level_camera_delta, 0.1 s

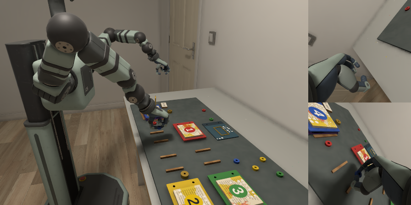R 14 411 692, 1 100 0, 92 -1 39, 7, tips 15 25 90, 15 51 91, 5 37 54, -9 36 47. L 51 333 1253, 0 100 0, -98 0 -19, 17, tips 14 -19 90, 14 -60 91, 6 -36 63, -8 -34 56. Base. Camera 469, -1 39 92, 100 2 0

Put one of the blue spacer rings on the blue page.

R498492554501500500493t500506498i501494497m500500500r500500500 L500500500500500500501t500500500i500500500m500500500r500500500 B500500500
